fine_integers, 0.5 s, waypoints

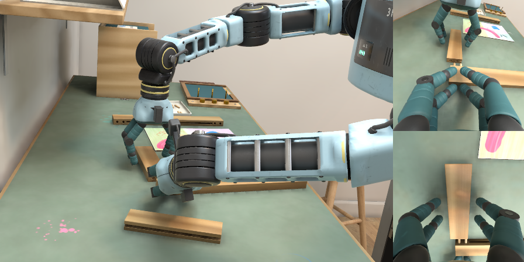R 580 -35 27, 0 0 -100, -99 -17 0, 61, tips 19 -39 131, 19 39 131, -19 39 131, -19 -39 131. L 547 111 35, 6 -84 -54, -98 -16 14, 4, tips 19 10 131, 19 -10 131, -19 -10 131, -19 10 132. Base. Camera 645 892 396, -16 -94 -31, -99 14 10
57985,-3545,2712,23987,-20226,0,6127,1864,-3872,13104,1857,3875,13114,-1857,3870,13065,-1857,-3868,13108,54656,11074,3456,17824,-13972,8370,430,1871,1028,13100,1857,-1022,13116,-1857,-1013,13105,-1857,1010,13155,0,0,0

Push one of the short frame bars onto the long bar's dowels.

57983,-3544,1679,23996,-20243,49,6199,1864,-3892,13105,1857,3952,13111,-1857,3901,13066,-1857,-3867,13109,54715,10815,2562,17893,-14037,8363,432,1871,1007,13115,1857,-1011,13168,-1857,-1069,13136,-1857,979,13144,-7,-58,-1
